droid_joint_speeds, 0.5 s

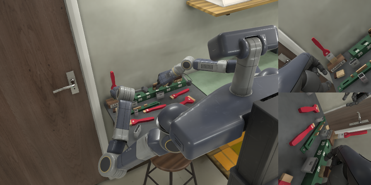R joints 29 81 -91 69 94 -41 -62, 653 -62 88, 52 -5 -86, 8 100 -1, 42, tips 15 7 124, 15 86 126, 6 44 74, -10 40 66, -21 39 60. L joints 57 55 -64 109 35 -72 25, 564 237 162, 30 -2 -95, -95 9 -30, 8, tips 15 -31 124, 15 -63 125, 6 -44 74, -10 -41 66, -22 -39 59. Torso joints 521. Base. Camera -401 527 959, 74 -30 -60, -42 -90 -7

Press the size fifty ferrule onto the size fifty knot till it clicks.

[-0.13, -0.08, 0.03, -0.17, 0.04, -0.01, -0.10, 0.56, 0.000, 0.000, 0.000, 0.000, 0.000, 0.000, 0.000, 0.000, 0.000, 0.000, 0.000, 0.000, 0.000, 0.000, 0.000, 0.00, 0.00, 0.00, 0.00, 0.00, 0.00, 0.00, 0.92, 0.000, 0.000, 0.000, 0.000, 0.000, 0.000, 0.000, 0.000, 0.000, 0.000, 0.000, 0.000, 0.000, 0.000, 0.000, 0.000, 0.000, 0.000, 0.000]
